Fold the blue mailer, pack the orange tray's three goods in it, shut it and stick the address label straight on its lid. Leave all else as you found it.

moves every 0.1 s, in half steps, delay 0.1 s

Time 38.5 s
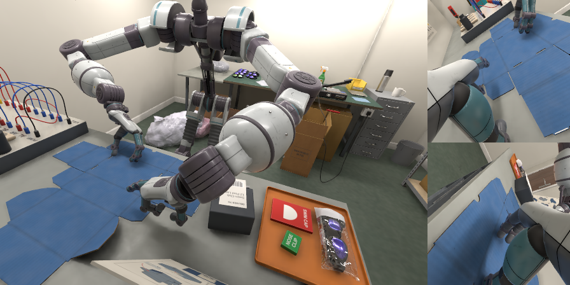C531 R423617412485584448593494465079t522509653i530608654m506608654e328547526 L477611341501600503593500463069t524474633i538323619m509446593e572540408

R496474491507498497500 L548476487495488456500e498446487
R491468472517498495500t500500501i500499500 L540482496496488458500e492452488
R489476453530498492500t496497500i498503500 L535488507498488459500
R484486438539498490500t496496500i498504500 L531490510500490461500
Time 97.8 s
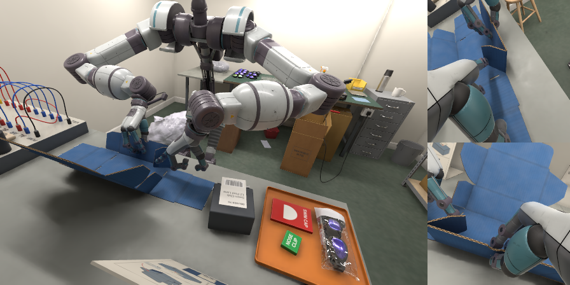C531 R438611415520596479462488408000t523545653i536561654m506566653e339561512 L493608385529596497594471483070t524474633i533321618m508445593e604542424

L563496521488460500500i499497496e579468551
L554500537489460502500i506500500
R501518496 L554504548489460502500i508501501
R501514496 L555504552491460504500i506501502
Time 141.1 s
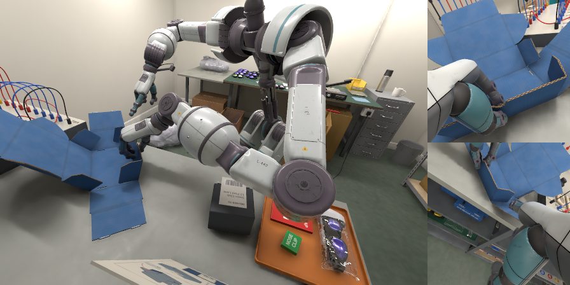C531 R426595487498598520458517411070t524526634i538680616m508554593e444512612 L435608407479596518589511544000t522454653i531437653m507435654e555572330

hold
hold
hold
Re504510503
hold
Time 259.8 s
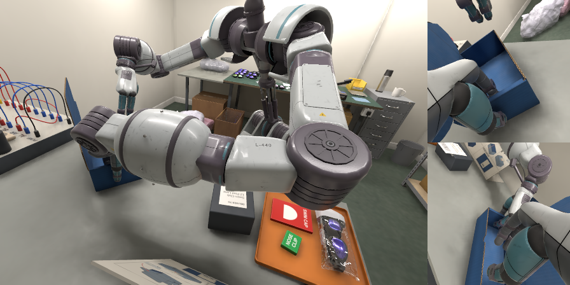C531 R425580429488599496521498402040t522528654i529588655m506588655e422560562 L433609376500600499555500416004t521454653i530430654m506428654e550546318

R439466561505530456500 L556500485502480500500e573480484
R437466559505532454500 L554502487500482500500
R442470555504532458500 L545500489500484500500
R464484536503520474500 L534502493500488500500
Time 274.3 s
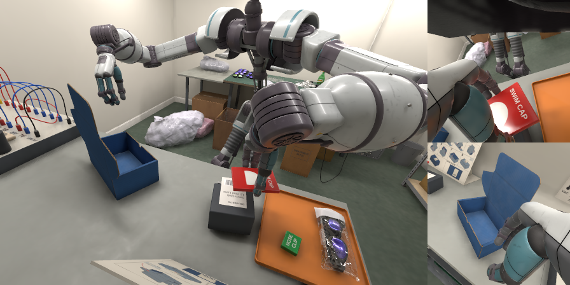C531 R411571445526597498492500400040t522528654i529588655m506588655e407550581 L529582357501600500505500400084t521494653i530389655m506389654e631526361

L367498532500460502500e429520479
L368500536499460504500e430518482
L368504538501458504500e431522486
L370502537501458504500e429522488
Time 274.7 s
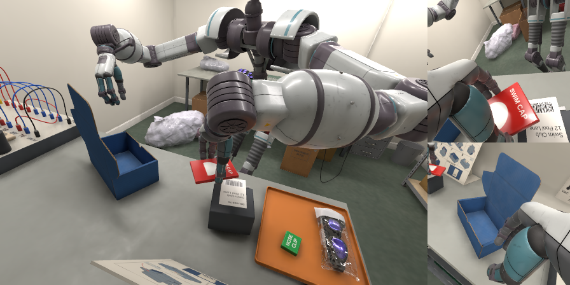C531 R411571445526597498492500400040t522528654i529588655m506588655e407550581 L505582363501600500530499405084t521494653i530389655m506389654e619530358

L374500539499462504500e426520491
L376506546497468505500e426520493
L379504553496474507500e427518495
L386508558496478509500e425518497
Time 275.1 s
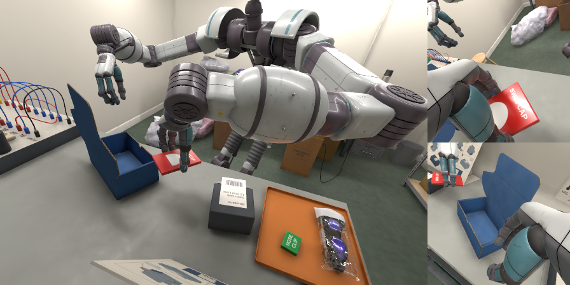C531 R411571445526597498492500400040t522528654i529588655m506588655e407550581 L478582372500600499554499416084t521494653i530389655m506389654e602534356

L388504561494482511500e424516501
L389506563494484511500e420516504
L391506565494486511500e415514507
L391508565494486509500e414514511
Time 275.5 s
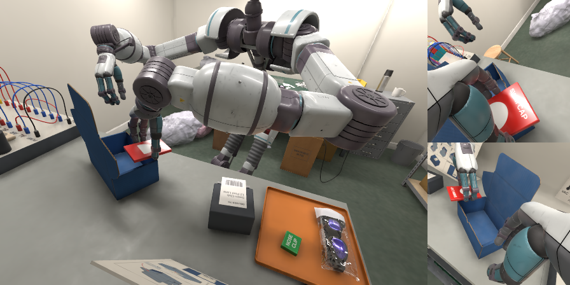C531 R411571445526597498492500400040t522528654i529588655m506588655e407550581 L451584386495600495566499425084t521494653i530389655m506389654e579537356

L391508562494486509500e411512515
L399514557494488509500e415512517
L419528537494492507500
L441536517497496505500
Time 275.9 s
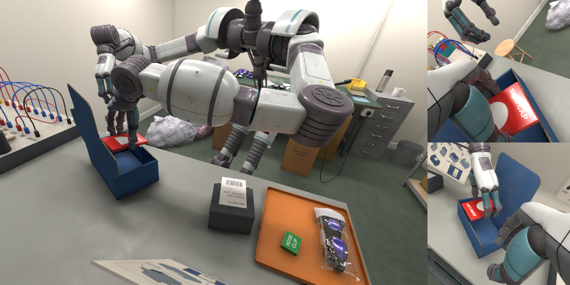C531 R411571446526597498492500400040t522528654i529588655m506588655e407550581 L432585397492599491572499430084t521494653i530389655m506389654e565539358

L471530502
hold
hold
hold
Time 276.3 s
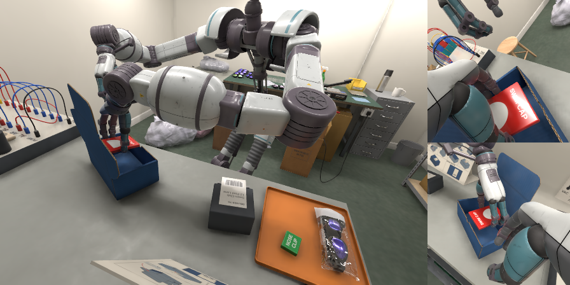C531 R411571445526597498492500400040t522528654i529588655m506588655e407550581 L426590398491599490573500431084t521494653i530389655m506389654e558542361

L498530500
L496560497
L498576498
L498572498e504528509
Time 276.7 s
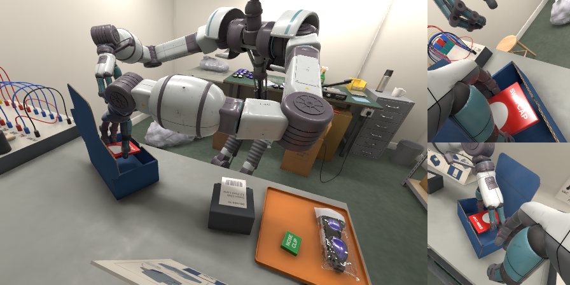C531 R411571446526597498492500400040t522528654i529588655m506588655e407550581 L425600398491599490573500431084t521494653i530389655m506389654e558547362

L502566500e502524509
L502556502e502522509
L500542500
L500530500
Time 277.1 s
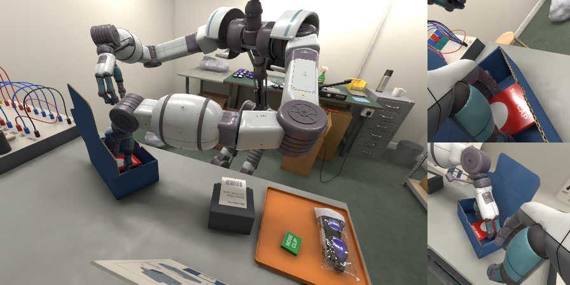C531 R411571445526597498492500400040t522528654i529588655m506588655e407550581 L426611397490599490573500431084t521494653i530389655m506389654e558551364

L500516500
hold
hold
hold
Lt500493500i500505500m500502500
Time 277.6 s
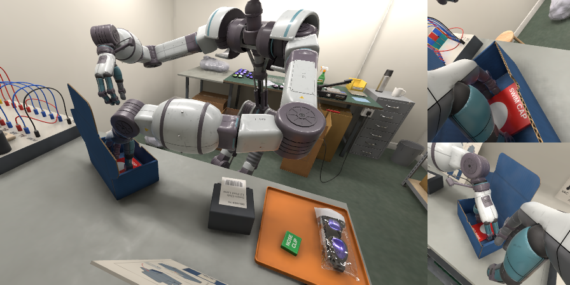C531 R411571445526597498492500400040t522528654i529588655m506588655e407550581 L425614397490599490573500431084t521494653i530389655m506389654e558553365

Lt501500500i500501500m500501500
Lt500501500i500499500m500499500
hold
Lt499500500i500499500m500498500
Lt500501500i500499500m500498500
Lt500503500i500496500m500496500
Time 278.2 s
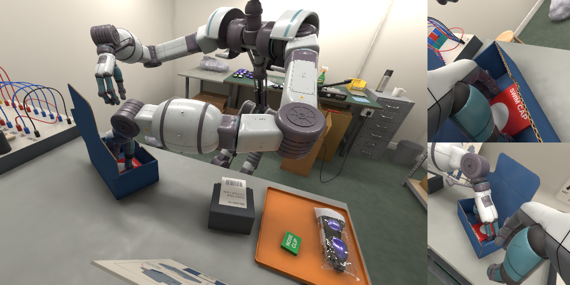C531 R411571445526597498492500400040t522528654i529588655m506588655e407550581 L425614397490599490573500431087t521496653i530388654m506388654e558553365

Lt500503500i500496500
Lt500503500
hold
L500488500
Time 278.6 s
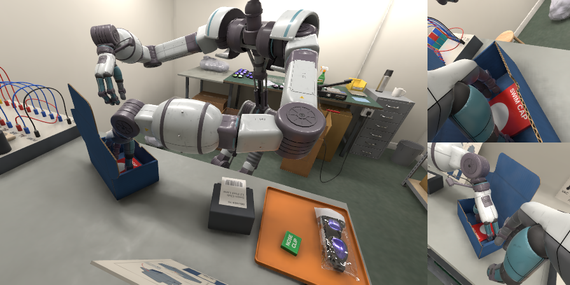C531 R411571445526597498492500400040t522528654i529588655m506588655e407550581 L425614397490599490573500431095t521499653i530384655m506384654e559553365

L500468500
L500442500
L500422500
L500410500e497456485
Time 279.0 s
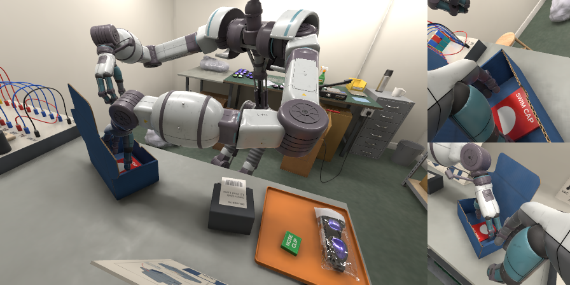C531 R411571445526597498492500400040t522528654i529588655m506588655e407550581 L425605397490599490573500431095t521500653i530384655m506384654e559550364

L500404500e495452485
L500424500e496462489
L500464500
hold
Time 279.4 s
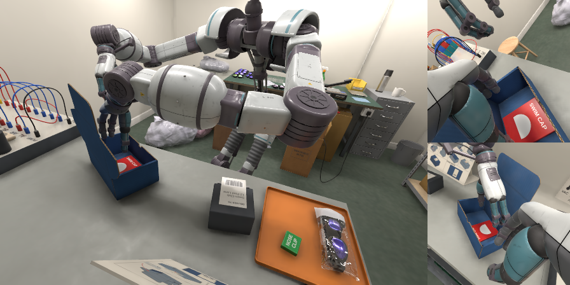C531 R411571446526597498492500400040t522528654i529588655m506588655e407550581 L426588397490599489573500431095t521500653i530384655m506384654e558541361

hold
hold
L548494473505498497500t500497500i500504500m500504500
L601488445507496495500t500493500i500507500m500507500
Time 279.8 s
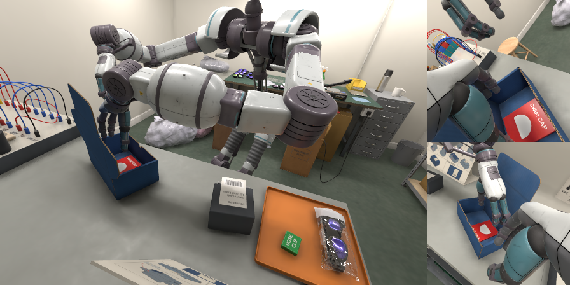C531 R411571445526597498492500400040t522528654i529588655m506588655e407550581 L426588397491599490573500431095t521500653i530384654m506384654e558541361

L627484426507496495500t500490500i500510500m500510500e624484474
L627484426507496493500t500489500i500511500m500511500e618480481
L625488428508496491500t500489500i500511500m500511500e617478489
L622490431508498491500t500490500i500511500m500511500e615478495
